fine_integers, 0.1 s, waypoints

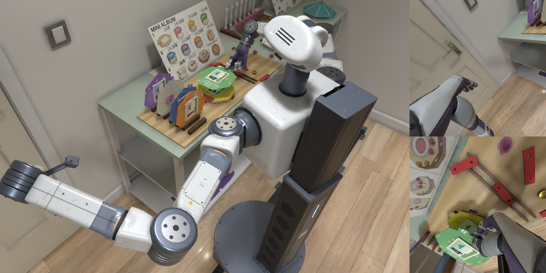R 564 -189 100, -26 95 -19, 5 -18 -98, 0, tips 15 42 123, 24 53 125, 6 52 125, -10 43 56, -22 42 51. L 229 703 223, 0 0 -100, -100 0 0, 96, tips 15 12 123, 21 -106 124, 4 -106 125, -13 -107 122, -28 -104 102. Base. Camera -374 631 925, 55 -41 -72, -58 -81 1
56369,-18946,10041,-17469,-2400,1971,0,1542,4241,12313,2357,5266,12504,625,5195,12520,-998,4284,5615,-2200,4217,5065,22875,70284,22309,-22220,22207,5,9600,1500,1198,12309,2112,-10565,12424,399,-10618,12530,-1257,-10691,12154,-2816,-10437,10222,0,0,0

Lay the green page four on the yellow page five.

56379,-18953,9197,-17535,-2534,1922,0,2360,8947,8810,1677,2627,10971,327,2513,10620,-1009,4307,5612,-2164,4219,5054,22857,70278,22280,-22217,22213,3,9600,1500,1195,12309,2112,-10563,12425,399,-10616,12531,-1257,-10692,12153,-2816,-10436,10223,2,0,2
